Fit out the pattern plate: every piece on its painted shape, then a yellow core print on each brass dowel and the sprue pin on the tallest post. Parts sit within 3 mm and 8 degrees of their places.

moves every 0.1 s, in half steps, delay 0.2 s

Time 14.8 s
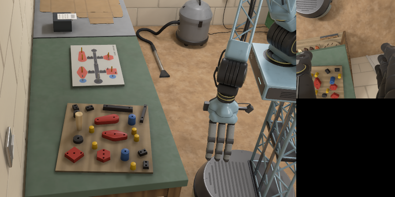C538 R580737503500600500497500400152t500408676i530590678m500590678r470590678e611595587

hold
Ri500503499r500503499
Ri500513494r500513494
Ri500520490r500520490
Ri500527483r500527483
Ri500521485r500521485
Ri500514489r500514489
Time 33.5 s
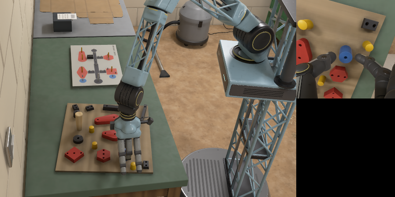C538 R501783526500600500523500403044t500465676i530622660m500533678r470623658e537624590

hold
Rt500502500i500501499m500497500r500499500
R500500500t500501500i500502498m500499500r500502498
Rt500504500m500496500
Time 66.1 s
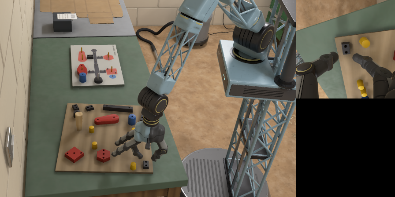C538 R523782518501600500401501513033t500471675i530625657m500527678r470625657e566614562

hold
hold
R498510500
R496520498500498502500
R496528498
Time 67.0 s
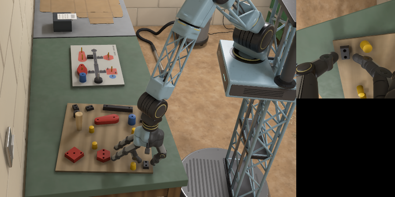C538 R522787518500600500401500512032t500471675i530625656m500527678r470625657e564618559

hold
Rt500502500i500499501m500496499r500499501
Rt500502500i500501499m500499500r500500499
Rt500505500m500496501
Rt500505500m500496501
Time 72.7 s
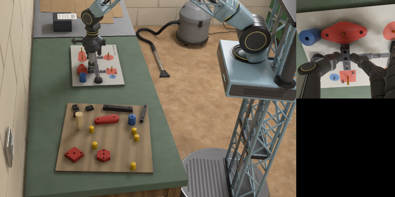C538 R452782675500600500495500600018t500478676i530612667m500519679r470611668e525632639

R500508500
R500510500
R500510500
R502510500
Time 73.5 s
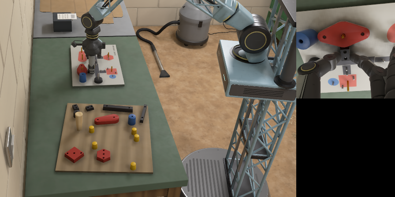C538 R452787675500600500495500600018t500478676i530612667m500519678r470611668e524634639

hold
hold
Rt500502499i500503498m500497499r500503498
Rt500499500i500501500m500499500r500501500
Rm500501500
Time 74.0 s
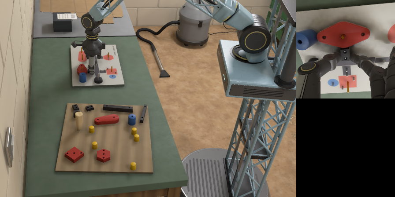C538 R452787675500600500495500600018t500478676i530612667m500519678r470611668e523635639

Rt500499500
Rt500499500m500501500
Rt500498500m500502500
Rt500494500i500501500m500505500r500501500
Ri500506495r500506495
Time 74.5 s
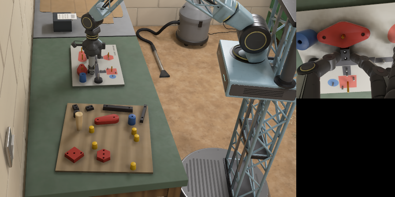C538 R452787675500600500495500600021t500477676i530612667m500521679r470612667e523635639

Ri500508493m500503499r500509493
Rt500497499i500505496m500501499r500505496
R500492498t500500499i500506495r500505496
R500478496t500501500r500506495
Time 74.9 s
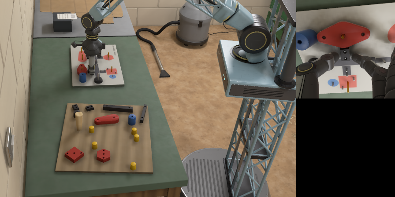C538 R452787675500600500495500600030t500472676i530614666m500525678r470616664e523635639

R501460478500496500500t500502500i500505496r500506495
R504446450500492500500i500505496
R506444418500488500500t500499500i500505496m500502500r500502498
R509456389500482498500i500505495
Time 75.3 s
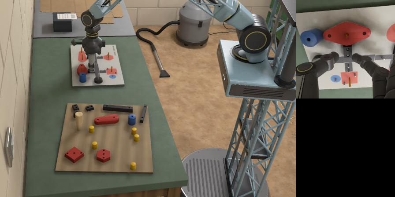C538 R452782672500600500493500600029t500472676i530618663m500525678r470623658e525632638

R508476373500480498500i500504496r500502498
R508490367500480500500i500504496
R508500367500480500500i500503497
R510506367500478500500
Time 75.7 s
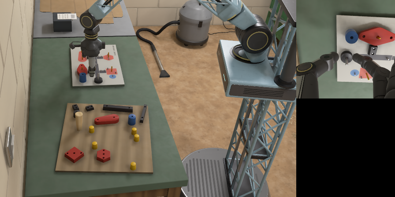C538 R453774649500600500481500598032t500471676i530620661m500527678r470622659e530623626

R508514369498478500500
R510518369498480498500i500503497
R508522379500482498500i500503497
R507524396500484500500i500506494
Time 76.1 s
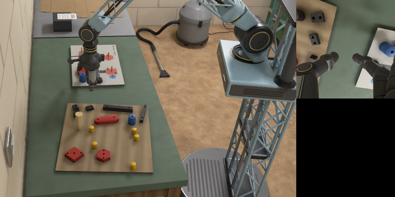C538 R455776621500600500466500594032t500471676i530619662m500527678r470623659e533621613

R506524424498488500500
R504522456498492500500
R501514480
R500506490
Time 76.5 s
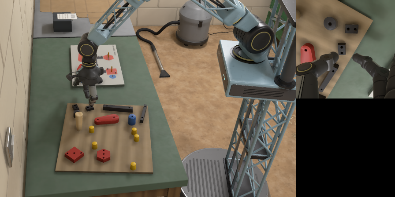C538 R456781602500600500456500590032t500471676i530618662m500527678r470623659e533625602

hold
hold
hold
R502510502
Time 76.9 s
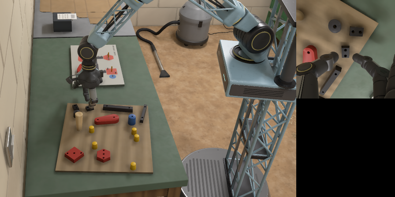C538 R456782600500600500456501590032t500471676i530619662m500527678r470623659e532626600

R502520502
R502528502
R502528500t500502500m500499500r500502498
R502520500500500502500t500501500
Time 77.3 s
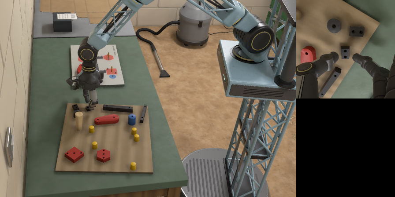C538 R456785600500600499455501590032t500471676i530619662m500527678r470623659e532627600

R500512500t500503499i500504497m500496499r500500499
Rt500501500i500506495m500499500r500503498
hold
Rt500502500i500501499m500497500r500502498
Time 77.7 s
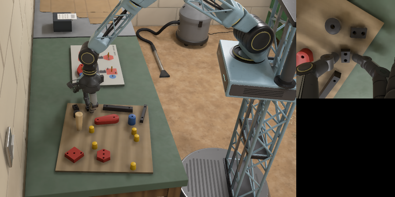C538 R457789600499600499455500590028t500473675i530620661m500525677r470620661e530630600

Ri500497502r500496503
Rt500502499i500495504r500492506
Rt500503500i500494505m500498500r500492506
Rt500502501i500504496m500499501r500506496
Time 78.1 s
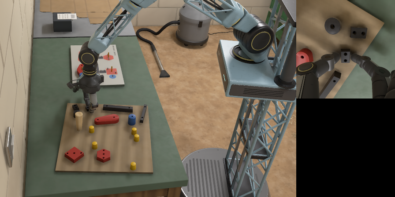C538 R457789600499600499455500590025t500474675i530621660m500522677r470621660e530630600

Rt500503501m500497501
Rt500504500i500506495m500496500
Rt500505500m500495500
Rt500501499m500498499
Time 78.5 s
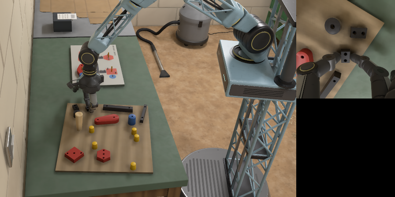C538 R457788600499600499455500590020t500477676i530623658m500520678r470623658e530630600

Rt500502499i500496504m500495498r500496503
Ri500495504r500494505
Rt500504499i500495505r500494505
Ri500495504m500495499r500495504
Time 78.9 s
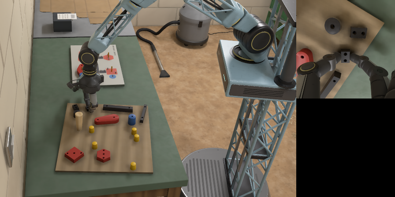C538 R457789600499600499455500590018t500478676i530623658m500519678r470622659e530630600

Ri500494505r500494504
Rr500494504
R500498502
R500488506
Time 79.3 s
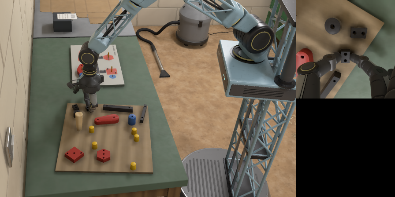C538 R457789600499600499455500590018t500478676i530616664m500519678r470615664e530630600

R501476516i500500499r500499501
R504462540500504500500
R507452566500508500500i500499500r500499501
R510452592500512500500i500498502
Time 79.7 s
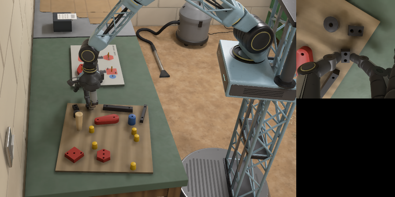C538 R457785602499600499456500590018t500478676i530614666m500519678r470612666e531628601

R511454606500514500500
R512462616500514498500
R512468620500514498500
R512476622500514498500i500500499
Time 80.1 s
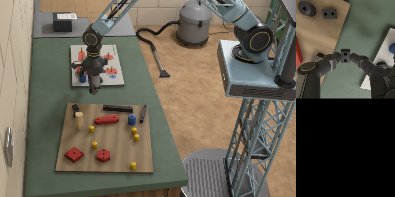C538 R459776621499600500464500593018t500478676i530613667m500519678r470611667e534620610

R514482621500514500500
R512488622500514500500i500500499
R512494622502514500500
R512508620502514500500
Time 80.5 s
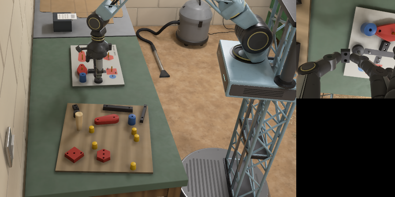C538 R462771647499600499473501596018t500478676i530612667m500519678r470611667e536616623

R512522614500514500500
R510538592500512500500
R509548566502508500500
R504544534502504500500
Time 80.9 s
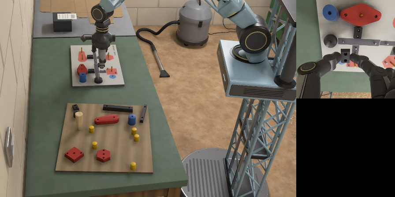C538 R464773671500600499483501599018t500478676i530611667m500519678r470611667e535618636

R501532514
R500516504
hold
hold
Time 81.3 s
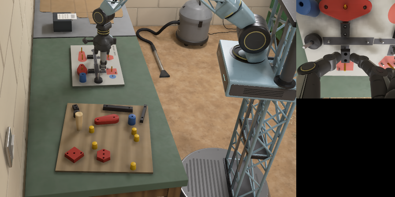C538 R465782678500600500486500599018t500478676i530611666m500519678r470611667e531624642

hold
R500506498502502502500
R500512496502502504500
R502514496
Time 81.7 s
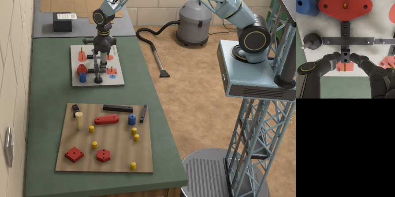C538 R465782678500600500486500599018t500478676i530611666m500519678r470611667e530624642

R500510500
R500508502
R500508500
R500510500
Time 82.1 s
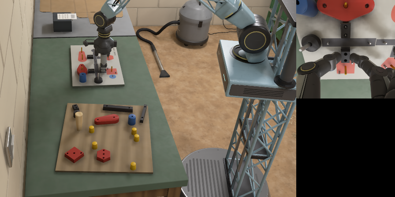C538 R465785677498600501487499599018t500478676i530611666m500519678r470611667e530625642

R500510500
R500508500
R500506500
R500504500
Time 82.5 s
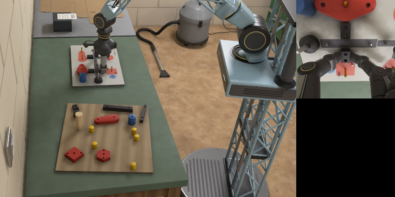C538 R465787677498600501487499599018t500478676i530611666m500519678r470611667e529626642

hold
hold
Rt500503499i500500501
Rt500501500m500497499
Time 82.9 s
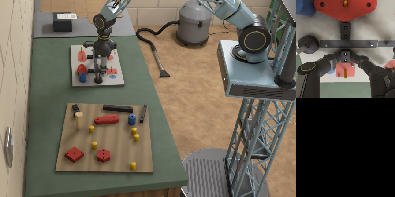C538 R465787677498600501487499599018t500478676i530611666m500519678r470611667e529627642

Rt500499500i500499500m500501500
Ri500499500
Rt500499500m500501500
Rt500499500m500501500
Rt500498500m500502500
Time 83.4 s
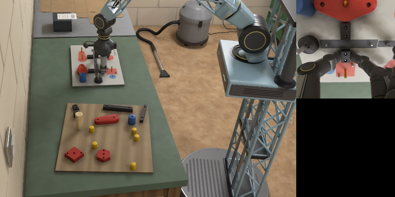C538 R465787677498600501487499599020t500477676i530611667m500521679r470611667e529627642

Rt500495500m500503500
Rt500494500m500503500
hold
Rt500496500
R502492498t500499500
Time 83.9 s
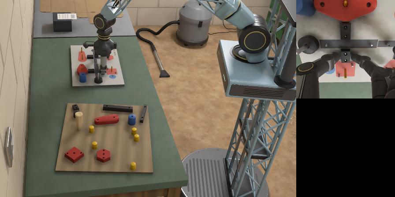C538 R465787677498600501487499599027t500473676i530611667m500524679r470611667e529627642

R502480492
R507466472500502500500t500502500i500505496r500505497
R515456441500504500500i500509494m500501499r500509494
R524456409500506500500t500501500i500509494m500502499r500510493
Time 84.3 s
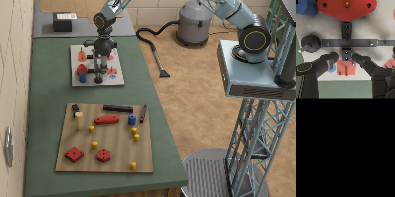C538 R465785676498600501487499599030t500471676i530611667m500524679r470612667e529626642

R528466384500506498500t500499500i500507495r500507494
R532480372500508498500t500499500i500505496m500501500
R532490370500508498500r500504496
R532496370498508498500
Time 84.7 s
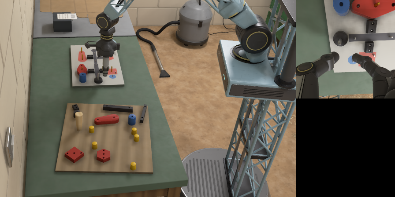C538 R470777656498600501491499600030t500472676i530621660m500526678r470621660e535617630

R534502370498508498500i500501499
R534506370498508498500r500503497
R532510370500506498500
R528514382500506500500
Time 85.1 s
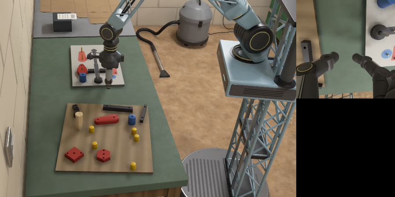C538 R477776629499600500498500600031t500472676i530624657m500526678r470621660e541612613

R525518401498506500500r500503497
R519518429
R510516457498502498500r500503497
R505512480r500503497
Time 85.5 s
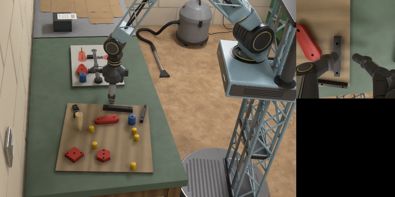C538 R483779606499600500502500600031t500472676i530624657m500526678r470619662e545613597

R502504494r500503497
Rr500507494
hold
Rr500508493
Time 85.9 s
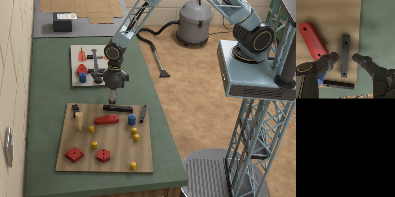C538 R484781602500600500503500600031t500472676i530624657m500526678r470617663e544614594

R500504500r500503497
R500510500
R500516500500502500500
R500520502
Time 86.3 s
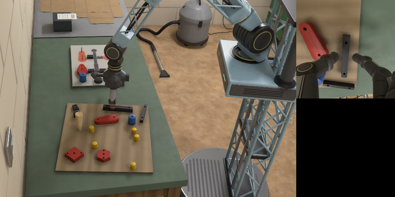C538 R484782602500600499503501600031t500472676i530624657m500526678r470625657e544614594

R502520502
R500520500
R500516500t500503500m500496500
R500512500i500499501m500496499r500498502
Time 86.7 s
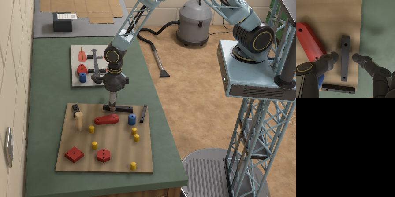C538 R484786602500600500504501600031t500472676i530624657m500526678r470625657e542617594

R502506500t500503499i500494505m500496499r500493506
Rt500502500i500501500m500499500r500501500
R500500500t500502499i500499500m500497499r500499500
Rt500501501i500503497m500500501r500504497
